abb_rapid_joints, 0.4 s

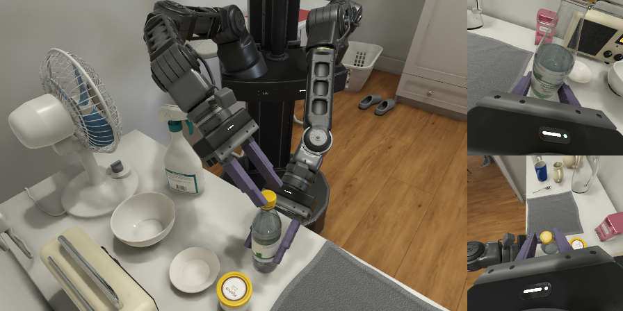R joints 30 60 58 52 144 -57 -46, 772 -174 1029, 46 53 -71, 76 -65 0, 41. L joints -34 83 -33 55 110 21 74, 782 -178 861, 65 -54 -53, -64 -77 0, 57. Torso joints 555. Camera 1159 -246 1437, -77 3 -64, 8 100 -4
T_ROB_R: MoveAbsJ [29.8,59.8,57.9,51.7,143.6,-57.0,-45.9], vmax, fine, tool0;
T_ROB_R: g_MoveTo 41.5;
T_ROB_L: MoveAbsJ [-34.3,82.8,-32.7,54.9,109.9,20.6,74.5], vmax, fine, tool0;
T_ROB_L: g_MoveTo 57.3;
Set_torso [554.8];

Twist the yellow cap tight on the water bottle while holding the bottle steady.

T_ROB_R: MoveAbsJ [28.6,62.1,59.1,47.0,144.0,-61.2,-50.6], vmax, fine, tool0;
T_ROB_R: g_MoveTo 25.5;
T_ROB_L: MoveAbsJ [-34.4,82.7,-32.6,55.2,110.3,20.5,74.1], vmax, fine, tool0;
T_ROB_L: g_MoveTo 52.1;
